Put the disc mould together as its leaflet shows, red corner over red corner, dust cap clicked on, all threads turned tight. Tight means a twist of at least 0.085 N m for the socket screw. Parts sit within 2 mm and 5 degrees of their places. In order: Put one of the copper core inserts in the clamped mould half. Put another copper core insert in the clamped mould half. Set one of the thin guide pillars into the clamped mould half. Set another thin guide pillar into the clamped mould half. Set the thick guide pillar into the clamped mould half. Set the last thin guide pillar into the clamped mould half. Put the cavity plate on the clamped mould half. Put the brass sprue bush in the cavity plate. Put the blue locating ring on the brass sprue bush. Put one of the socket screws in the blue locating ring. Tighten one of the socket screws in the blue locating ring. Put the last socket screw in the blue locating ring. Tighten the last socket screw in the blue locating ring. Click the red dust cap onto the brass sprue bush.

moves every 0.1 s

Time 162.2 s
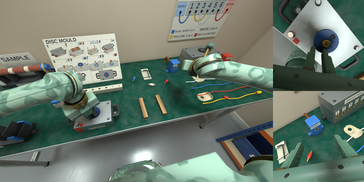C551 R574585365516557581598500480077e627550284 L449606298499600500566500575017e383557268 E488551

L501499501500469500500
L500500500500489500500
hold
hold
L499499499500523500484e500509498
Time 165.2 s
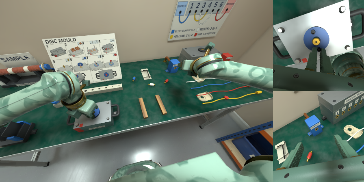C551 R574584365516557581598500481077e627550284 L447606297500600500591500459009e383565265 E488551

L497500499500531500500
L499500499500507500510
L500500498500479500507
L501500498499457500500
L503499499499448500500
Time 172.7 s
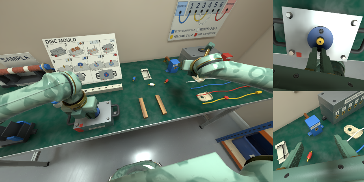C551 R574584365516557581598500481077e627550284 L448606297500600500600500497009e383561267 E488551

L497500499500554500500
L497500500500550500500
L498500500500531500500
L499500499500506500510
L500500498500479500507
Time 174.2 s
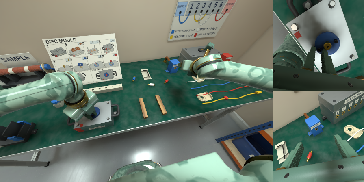C551 R574585365516557581598500480077e627550284 L449606298500600500551500586016e383556268 E488551

hold
L500499499500524500484
L499499498500546500500
L498500497500554500500
L497500498500554500500e501515496
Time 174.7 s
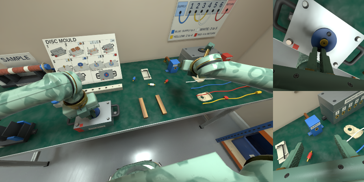C551 R574585365516557581598500481077e627550284 L448606297500600500593500537009e383559267 E488551

L497500498500555500500
L497499499500553500500
L497500499500553500500
L497500499501549500500e503515495
L497500499500532500500
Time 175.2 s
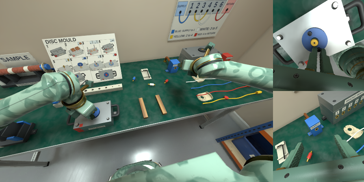C551 R574584365516557581598500481077e627550284 L447606297500600500584500446009e384566265 E488551

L498499499500507500510
L500500498500479500508
L501500498500456500500
L503499499499447500500
L503499500499446500500e499487505
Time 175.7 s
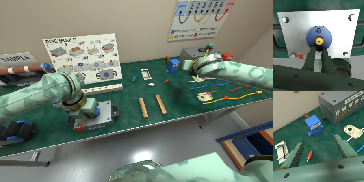C551 R574584365516557581598500480077e627550284 L448606297500600500600500504017e383562266 E488551

L503499500500446501500
L503499501500447501500
L502499502500447500500
L501499501500454500484
L500499499500492500500e500501499
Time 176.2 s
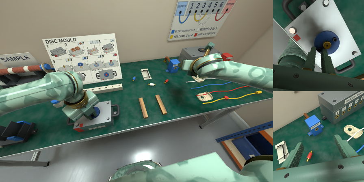C551 R574584365516557581598500481077e627550284 L449606298499600500561501579015e383555268 E488551

L499500498500532500500
L498500498500551500500
L498500498500555500500
L497500498500555499500
L497500499500554499500e501516495
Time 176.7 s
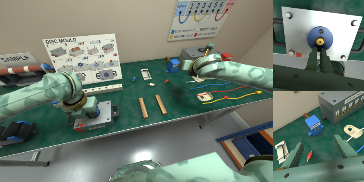C551 R574585365516557580598500481077e627550284 L448606297500600500600500497009e383561266 E488551

L497500499500554500500
L497500500500550500500
L498500499500531500500
L499500499500506500510
L500500498500479501507e500497501
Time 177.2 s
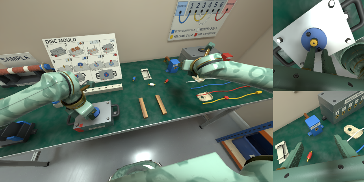C551 R574584365516557581598500481077e627550284 L447606297500600500585500448019e384566265 E488551

L501499498500457501500
L503499499500447500500
L503500500500445500500
L503499501500447500500
L502499501500447500500e500489504
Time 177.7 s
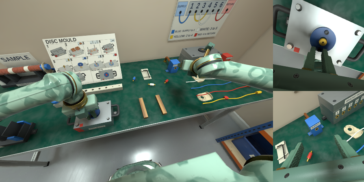C551 R574584365516557581598500480077e627550284 L448606297500600500590500543016e383559267 E488551

L502499501500446500500
L502499501500454500484
L501499500500492500500
L499500498500532500500
L498500498500550500500
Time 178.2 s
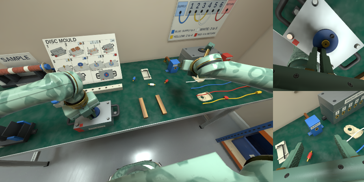C551 R574585365516557581598500481077e627550284 L449606297499600500583501556009e383557268 E488551

L497500498500554500500e501516495
L497500498500555500500
L497500499500555500500
L497500499500553499500
L497500500500549499500e502515495
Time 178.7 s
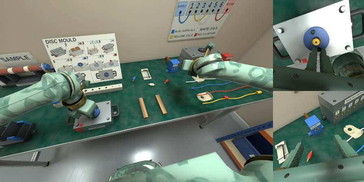C551 R574584365516557581598500481077e627550284 L447606297500600500594500467009e383564265 E488551

L498500500500530500500
L499500499500507500510
L500500499500479501507
L502499499500457501500
L503499499500447500500
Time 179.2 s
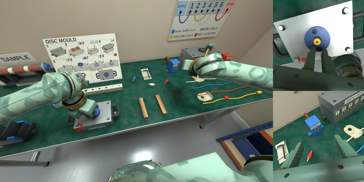C551 R574584365516557581598500480077e627550284 L447606297500600500598500483016e383564266 E488551

L503499499500446500500e498489503
L502499500500446500500
L503499501500446500500
L503500502500446500500
L502500502500450500500
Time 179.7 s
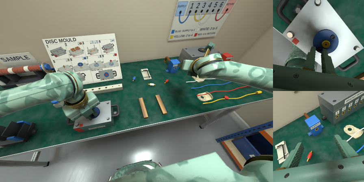C551 R574584365516557581598500480077e627550284 L449606298500600500573500568016e383557268 E488551

L501499500500469500500
hold
hold
L500500500500500500500
hold
L500499499500504500484
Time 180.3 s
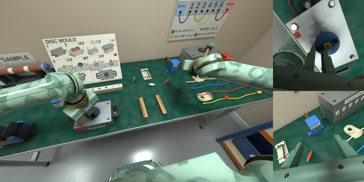C551 R574584365516557581598500481077e627550284 L449606298500600500551500586016e383554269 E488551

L499499498500523500500
L498500498500543500500e500513496
L498500498500553500500
L497500498500554500500
L497500499500554500500
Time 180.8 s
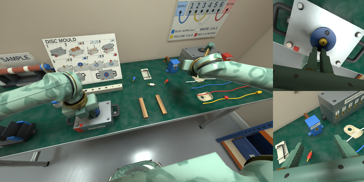C551 R574584365516557581598500481077e627550284 L448606297500600500593501538009e383560267 E488551

L497500499500554500500e502516495
L497500500500554500500
L497500500500551499500
L498500500500531499500
L499500500500507500510
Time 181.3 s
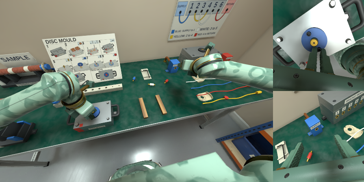C551 R574584365516557581598500481077e627550284 L447606297500600500584500446009e384567265 E488551

L500500499500479501507
L501500499500456501500
L503499499500447500500e498488503
L503499499500446500500
L503499500500447500500
